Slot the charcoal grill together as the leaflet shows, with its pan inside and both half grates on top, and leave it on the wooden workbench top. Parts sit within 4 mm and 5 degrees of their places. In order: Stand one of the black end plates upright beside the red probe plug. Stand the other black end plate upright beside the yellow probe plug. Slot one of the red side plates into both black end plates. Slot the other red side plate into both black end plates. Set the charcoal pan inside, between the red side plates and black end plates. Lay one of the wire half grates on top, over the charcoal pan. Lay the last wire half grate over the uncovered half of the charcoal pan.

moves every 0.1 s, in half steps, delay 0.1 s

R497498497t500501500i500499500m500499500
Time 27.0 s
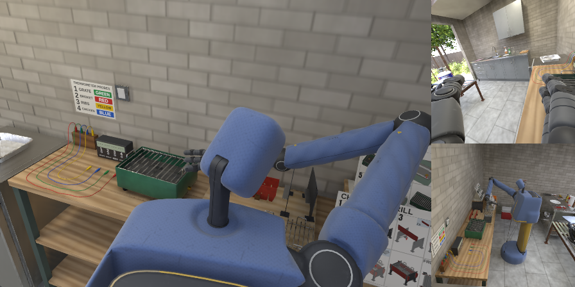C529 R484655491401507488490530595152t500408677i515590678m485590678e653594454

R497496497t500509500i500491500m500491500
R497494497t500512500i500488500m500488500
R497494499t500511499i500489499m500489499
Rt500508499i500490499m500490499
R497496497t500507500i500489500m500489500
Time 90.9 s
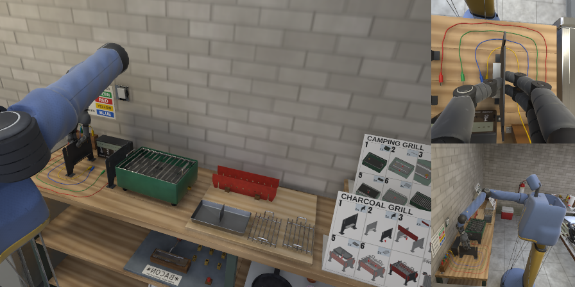C529 R330699595482594472407493536000t500490676i515509678m485509678e405573534

hold
R501498497t500510496i500491496m500491496
Rt500499500i500499500m500499500
Rt500498500i500501500m500501500
R501498497t500498500i500503500m500503500
R501496497t500497500i500504500m500504500
R501492497t500492500i500508500m500508500
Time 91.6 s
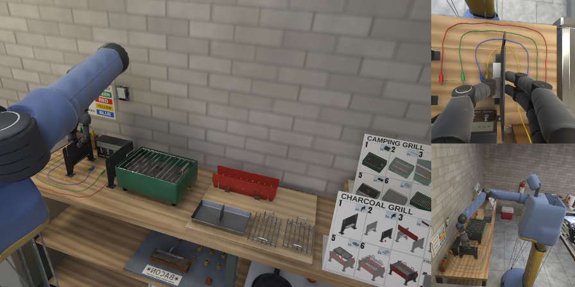C529 R330699595482594472407493536002t500487676i515511678m485512678e405573534

R501480497t500492500i500509500m500509500
R501466497t500494500m500507500
R503452497t500497500m500503500e496466495
R511444495i500501500e506462493
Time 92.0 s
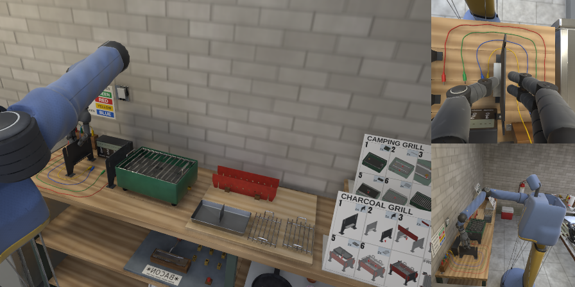C529 R331695595482594472407493536018t500479676i515520678m485520678e406570533

R535444491t500499500e528466490
R564452487e552466484
R594460480500504500500e579466476
R614464476502508499500
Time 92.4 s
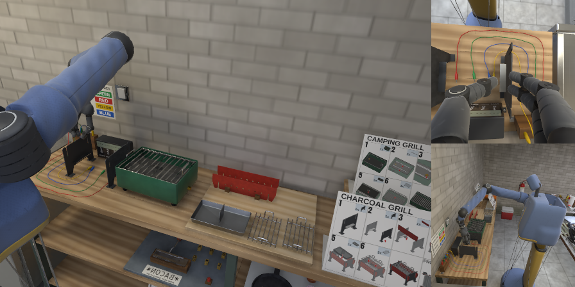C529 R339684593482595473407493536021t500478676i515521678m485521678e414561530

R624468474505512498500
R626474473508518494500
R625480471508522494500e618482446
R625484471508524494500e613480439
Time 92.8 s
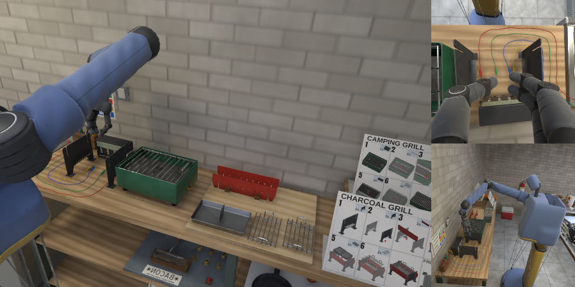C529 R365678588482596479411493545021t500478676i515521678m485521678e440555521

R623486472509526491500e606488438
R620490471511528491500e600490434
R622492470511528491500e594490430
R623494467510530489500e587492429
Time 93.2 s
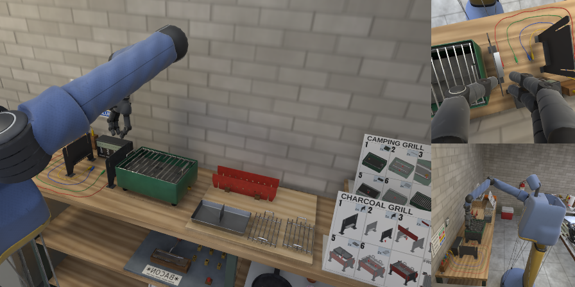C529 R393676582484598490421493561021t500478676i515521678m485521678e465550506

R621494468511532486500
R620496469511532486500
R619500467509532485500e563498435
R619502467509532485500e552496440
